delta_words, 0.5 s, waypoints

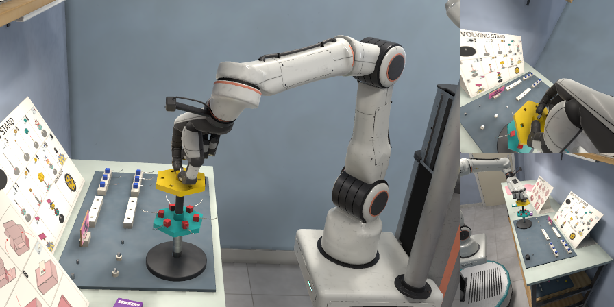R -66 488 970, -15 99 -3, -33 -2 94, 8, tips 24 45 155, 26 84 157, 9 64 89, -14 61 80, -31 59 72. Base. Camera 721, 4 40 92, 100 -9 0

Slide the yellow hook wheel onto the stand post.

R right 0 open 6t500494500i499506500m500500501r500500501l500499501 B500500500
